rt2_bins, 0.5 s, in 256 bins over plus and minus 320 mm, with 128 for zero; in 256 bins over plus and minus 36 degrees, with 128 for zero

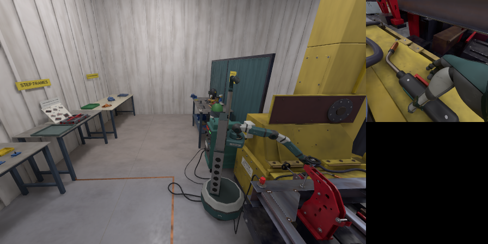R 849 -45 777, 33 46 -82, 67 -73 -14, 86, tips 17 -16 122, 21 99 126, 4 72 125. Base. Camera -59 -1537 1804, -29 88 -37, 95 31 0

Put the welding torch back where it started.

0 126 128 146 127 126 129 26 128 128 128 128 128 128 128 128 128 128 128 128
